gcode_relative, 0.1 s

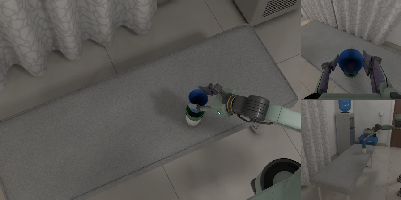R 650 -9 648, 66 40 -63, 52 -86 0, 65. Camera 101 463 2156, 37 -19 -91, -42 -91 2

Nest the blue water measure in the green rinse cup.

G91 G1 X-0.2 Y-0.1 Z-9.0 A0.0 B0.0 C0.0 S61.8
